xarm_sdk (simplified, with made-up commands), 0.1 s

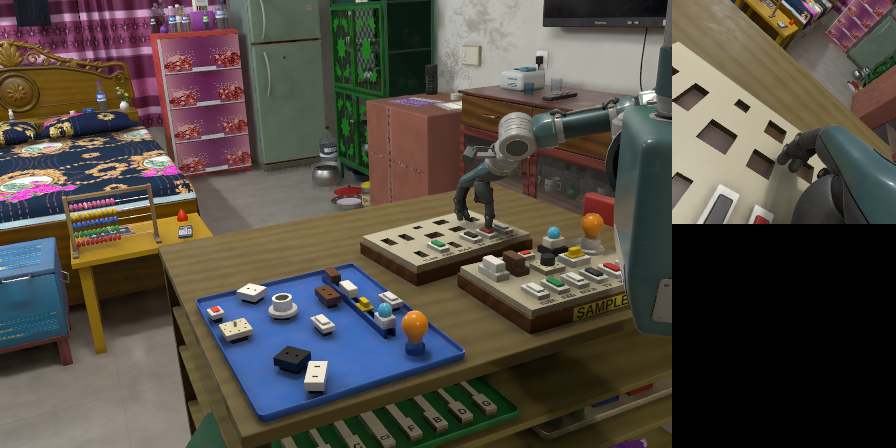R 336 -566 71, 0 1 -100, 72 -70 -1, 64, tips 13 6 123, 24 85 126, 6 85 125, -10 41 65, -22 40 59. Base. Camera 189 749 528, 32 -89 -33, -95 -32 -6
arm.set_servo_cartesian([335.7, -566.4, 71.0, -179.3, -0.4, 45.9])
arm.set_gripper_position(570)
arm.move_thumb(12.7, 5.7, 123.4)
arm.move_index(24.1, 84.9, 125.6)
arm.move_middle(5.8, 85.3, 125.0)
arm.move_ring(-9.7, 41.1, 65.1)
arm.move_little(-21.9, 39.5, 58.8)
base.move(0.0, 0.0, 0.0)

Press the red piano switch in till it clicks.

arm.set_servo_cartesian([330.8, -566.7, 48.7, -180.0, 0.3, 45.7])
arm.set_gripper_position(537)
arm.move_thumb(14.8, 9.0, 124.2)
arm.move_index(24.2, 84.8, 125.6)
arm.move_middle(5.7, 85.5, 125.0)
arm.move_ring(-9.7, 40.1, 65.5)
arm.move_little(-20.8, 39.6, 59.0)
